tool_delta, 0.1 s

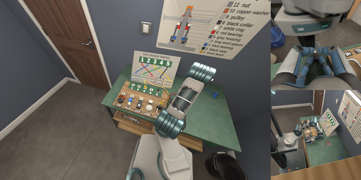R 256 677 215, -48 53 -70, -37 60 71, 25, tips 0 -19 157, 21 0 157, 0 24 157, -24 0 157. Base. Head 20 52. Camera 706, 0 79 61, 100 0 0

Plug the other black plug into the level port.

R501499499500500500492t500502498i496500498m500492498r508500498 B500500500
